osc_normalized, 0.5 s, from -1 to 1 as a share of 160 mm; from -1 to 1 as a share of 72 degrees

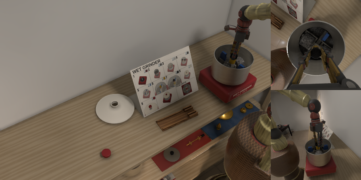R 427 -299 260, 0 0 -100, 38 -93 0, 38. Base. Camera -35 1078 1360, 46 -51 -73, -74 -67 -1

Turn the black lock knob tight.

[-0.002, -0.006, -0.003, -0.002, 0.002, -0.344, 0.24, 0.000, 0.000, 0.000]
